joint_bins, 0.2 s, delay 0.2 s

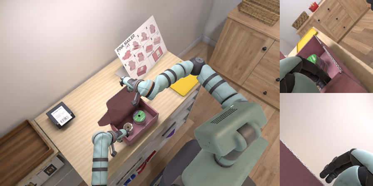R joints 90 38 -63 105 72 -112 117, 559 -16 312, 37 -1 -93, 93 0 37, 28, tips 13 19 104, 18 59 105, 3 61 105. L joints 41 45 -35 100 113 -85 -24, 444 127 76, -1 -9 -100, 1 100 -9, 28, tips 13 -19 105, 18 -60 106, 4 -60 106. Torso joints 272. Base. Camera 102 321 1131, 39 -37 -84, -71 -71 -2

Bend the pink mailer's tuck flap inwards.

128 128 128 128 128 128 128 88 128 128 128 128 128 128 128 128 128 128 128 128 128 128 128 128 89 128 128 128 128 128 128 128 128 128 128 128 128 128
